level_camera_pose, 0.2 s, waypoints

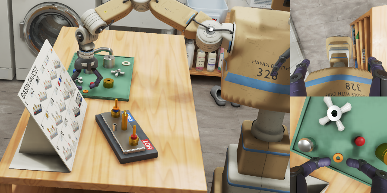R -168 929 1705, 0 100 0, 91 0 41, 30, tips 0 -23 130, 0 23 130. L 517 624 1326, 0 100 0, -99 0 13, 126, tips 0 75 146, 0 -74 147. Base. Camera 1810, 4 48 87, 100 -8 0
R458732676500600500591500541030t500500500i500500500 L629656581500600500401500513126t500500500i500500500 B500500500

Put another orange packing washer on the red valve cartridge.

R458735676500600500591500541030
